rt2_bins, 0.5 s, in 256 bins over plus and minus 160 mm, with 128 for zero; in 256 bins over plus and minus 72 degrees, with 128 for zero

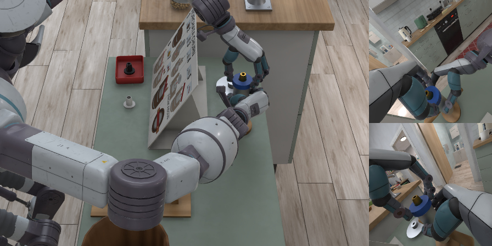R 800 80 898, -17 86 -49, 98 20 2, 41, tips 24 26 153, 30 87 154, 6 88 154. L 800 81 964, 0 0 -100, -94 35 0, 49, tips 21 -20 153, 31 -89 154, 6 -89 154. Base. Camera 535 -1175 2013, 5 72 -70, 100 -7 0

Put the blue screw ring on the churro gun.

0 128 128 128 128 128 128 198 128 128 128 128 128 128 128 128 128 126 127 128 128 127 63 181 128 128 128 128 128 128 128 128 128 128 128 128
